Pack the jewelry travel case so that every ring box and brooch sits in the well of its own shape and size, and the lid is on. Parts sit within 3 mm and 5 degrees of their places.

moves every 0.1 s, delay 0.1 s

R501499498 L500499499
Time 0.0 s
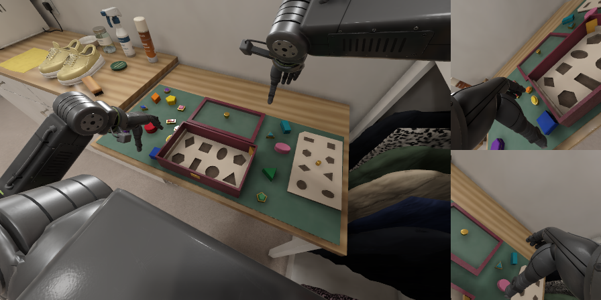C555 R539574350500600500543500590081t513490603i518589604m503590605r489590602l476588586e581514274 L445607335500600500457500410081t513510603i518411604m503410605r489410602l476412586e394593259 E525555

B500503500
B500510501
B499519502
B498529503
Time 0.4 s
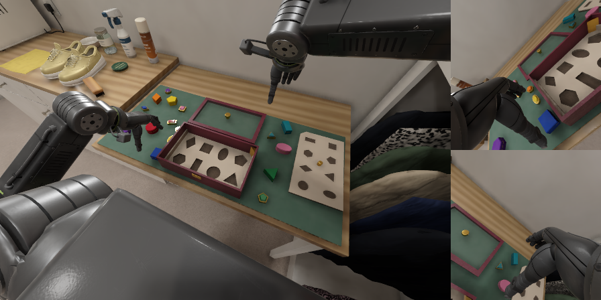C555 R538574350500600500543500590081t513490603i518589604m503590605r489590602l476588586e579514275 L444607335499600500457500410081t513510603i518411604m503410605r489410602l476412586e392593260 E525555

B498538503
B498545503
B498550504
L500500499 B497554505
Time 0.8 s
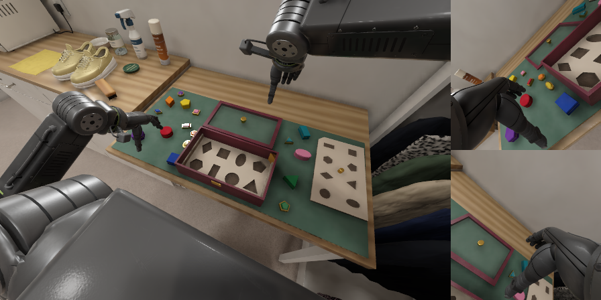C555 R538574350500600500543500590081t513490603i518589604m503590605r489590602l476588586e581514275 L445607335500600500457500410081t513510603i518411604m503410605r489410602l476412586e394593259 E525555

R500500499 B497557505
B497557505
B497556505
B497553505
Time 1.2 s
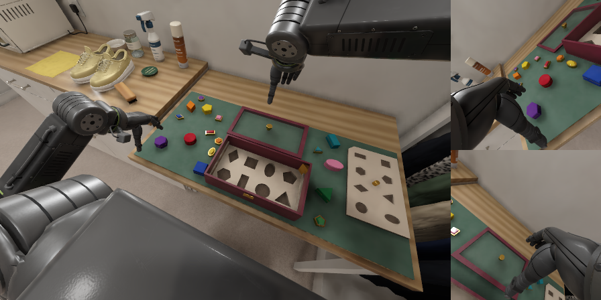C555 R539574349500600500543500590081t513490603i518589604m503590605r489590602l476588586e581514274 L445608335500600500457500410081t513510603i518411604m503410605r489410602l476412586e394593259 E526555

B498549504
B498543503
B498535503
B499526503
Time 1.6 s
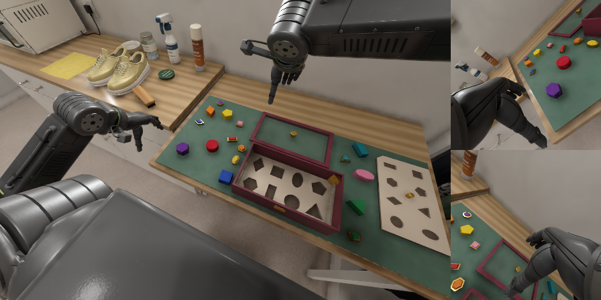C555 R539574349500600500543500590081t513490603i518589604m503590605r489590602l476588586e582514274 L446608334500600499457500410081t513510603i518411604m503410605r489410602l476412586e395593259 E526555

B499517502
hold
hold
hold
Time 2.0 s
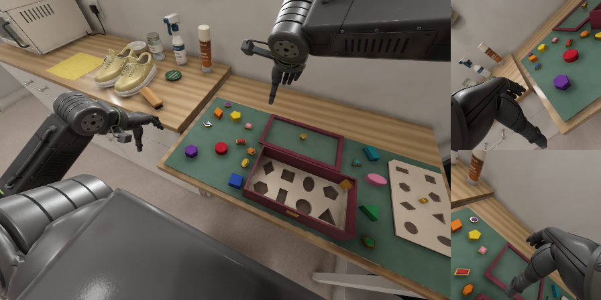C555 R539574349500600500543500590081t513490603i518589604m503590605r489590602l476588586e582514274 L446607334500600500457500410081t513510603i518411604m503410605r489410602l476412586e395593259 E526555

hold
hold
hold
hold
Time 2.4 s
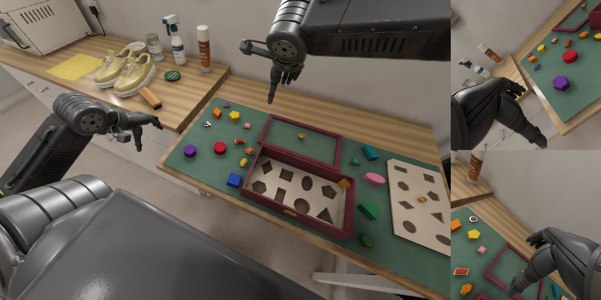C555 R538574350500600500543500590081t513490603i518589604m503590605r489590602l476588586e581514274 L445608335500600500457500410081t513510603i518411604m503410605r489410602l476412586e394593259 E525555

hold
hold
hold
hold
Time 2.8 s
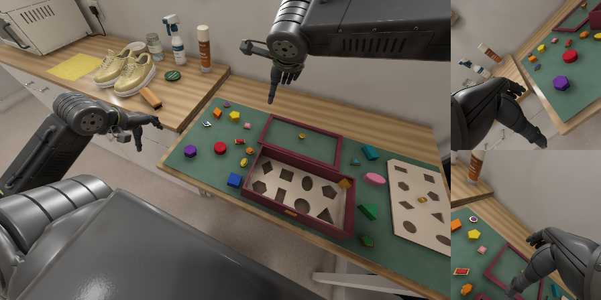C555 R539574350500600500543500590081t513490603i518589604m503590605r489590602l476588586e581514275 L445607335500600500457500410081t513510603i518411604m503410605r489410602l476412586e394593259 E525555

hold
Lr500501500
Li501500500r500515501l500505502
Li502500500m501500500r500540492l503528506
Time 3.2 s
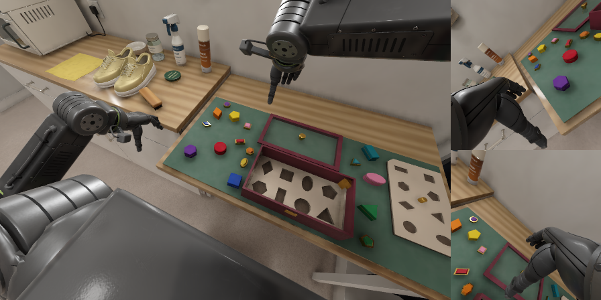C555 R539574350500600500543500590081t513490603i518589604m503590605r489590602l476588586e581514274 L445607335500600500457500410081t513510603i518411604m503410605r489414603l476414587e394593259 E526555

Lm502500500r502552467l506550491
Lr502537454l506547467
Ll502526462
Ll501504474
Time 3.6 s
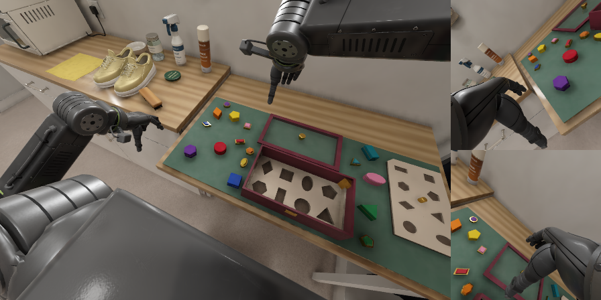C555 R539574350500600500543500590081t513490603i518589604m503590605r489590602l476588586e581514274 L445607335500600500457500410081t513510603i520411604m505410605r491466560l482469560e394593259 E525555

Ll501499492
Lr500500498
Rr500499500 Ll500500499
Ri501500500r500485501l500495502 Ll500500499
Ri502500500m501500500r501459492l503472506 Ll500500499
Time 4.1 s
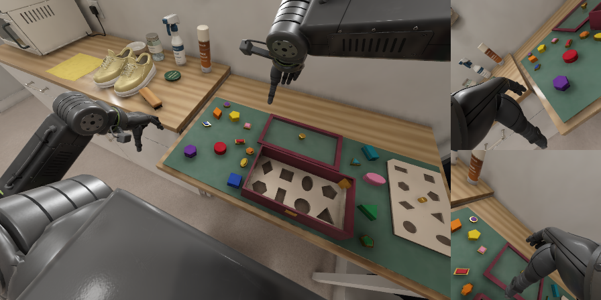C555 R539574350500600500543500590081t513490603i518589604m503590605r489586603l476586587e581514274 L445607335500600500457500410081t513511603i520411604m505410605r491466555l482468551e394593259 E525555

Rm502500500r502448467l506450491
Rr502464457l505453467 Ll500499499
Rr501486465l501475462
Rl501495476
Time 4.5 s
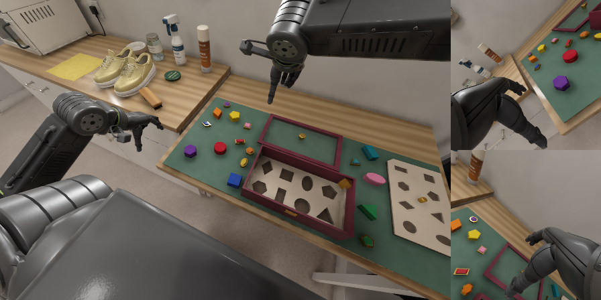C555 R539574350500600500543500590081t513490603i520589604m505590605r491534562l481531560e581514274 L445607335500600500457500410081t513511603i520411604m505410605r491466555l482467550e394593259 E525555

Rr500500494l500502491
Rr500500498l501500497 E499500
Rr500500499 E484501
Rl501500499 E456504
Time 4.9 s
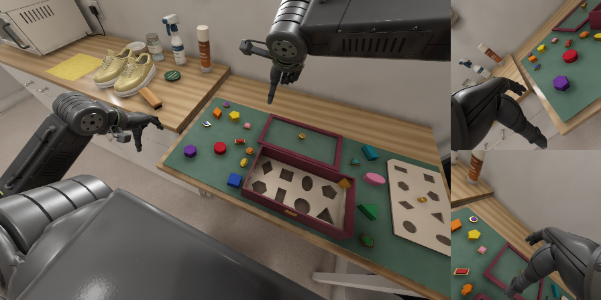C555 R537574350500600500542500591081t513489603i520589604m505590605r491534556l482532551e580514276 L444607334500600500459500409081t513511603i520411604m505410605r491466555l482467550e394593257 E525555

E427507
E412508
Rl500500499 E418507
E444505
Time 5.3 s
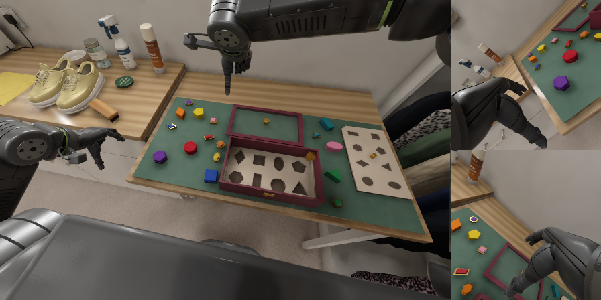C557 R497573354500600500510500600081t513489603i520589604m505590605r491534556l482533551e562514298 L414607309500600500490500400081t513511603i520411604m505410605r491466555l482467550e391593220 E506557

hold
hold
hold
hold
